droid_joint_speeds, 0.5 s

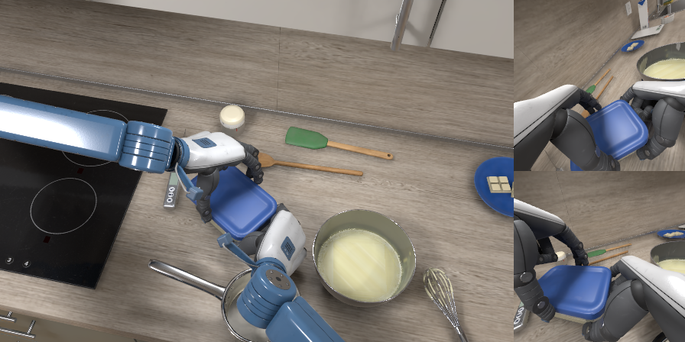R joints 71 6 -96 101 -158 52 -60, 594 368 32, -10 67 -73, 99 17 2, 65, tips 21 10 177, 21 130 179, 9 63 89, -14 60 79, -31 60 72. L joints 58 91 -68 133 51 -56 69, 584 433 94, 6 -14 -99, -98 -20 -3, 120, tips 22 4 177, 34 -137 178, 8 -137 178, -14 -61 79, -31 -59 73. Torso joints 410. Camera 309 -103 1056, 30 48 -82, 84 -54 0

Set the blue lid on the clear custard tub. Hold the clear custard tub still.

[0.00, 0.00, 0.00, 0.00, 0.00, 0.00, 0.00, 0.63, 0.000, 0.000, 0.000, 0.000, 0.000, 0.000, 0.000, 0.000, 0.000, 0.000, 0.000, 0.000, 0.000, 0.000, 0.000, -0.02, -0.01, -0.01, -0.01, -0.03, 0.01, 0.02, 0.23, -0.002, -0.002, -0.001, -0.003, 0.000, 0.000, 0.000, 0.000, 0.000, 0.000, 0.000, 0.000, 0.000, 0.000, 0.000, 0.000]
